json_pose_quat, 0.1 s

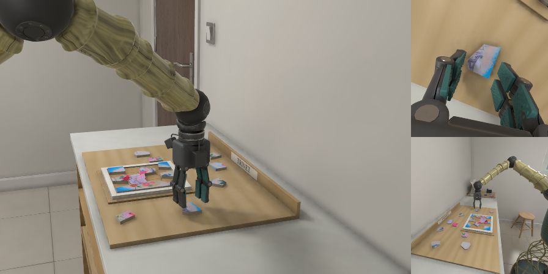R 717 -313 859, 0 0 -100, 98 18 0, 52. Camera 365 -1326 1342, 34 89 -29, 94 -35 2
{"arm": {"position": [0.717, -0.313, 0.859], "rotation": [0.000, 0.639, 0.769, -0.001], "gripper": 0.052}}

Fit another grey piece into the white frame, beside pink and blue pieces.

{"arm": {"position": [0.717, -0.314, 0.847]}}
